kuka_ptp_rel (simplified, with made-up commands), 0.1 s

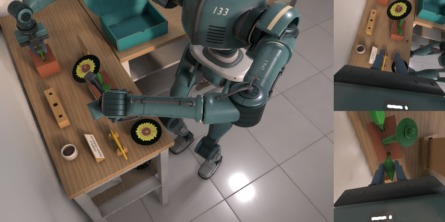R joints 79 65 -82 68 79 -89 108, 487 -539 945, -4 -14 -99, -96 27 0, 28. L joints 98 18 -97 70 134 -66 117, 514 -45 1067, -18 -63 -76, -96 27 0, 30. Torso joints 422. Base. Camera 747 438 1755, -41 -39 -82, -69 72 0

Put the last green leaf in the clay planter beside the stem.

R: GRIP(27.0)
